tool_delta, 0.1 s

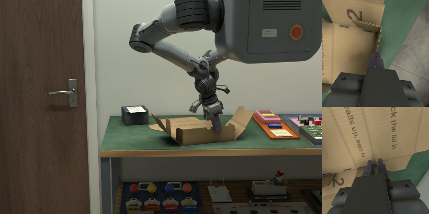R 224 554 2140, -3 100 8, -29 -9 95, 18. L 245 545 1908, 29 95 10, 30 0 -95, 3. Base. Camera 610, 0 23 97, 100 0 0

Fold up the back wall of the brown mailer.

R481524501491499500500 L498501506500500500497 B500500500
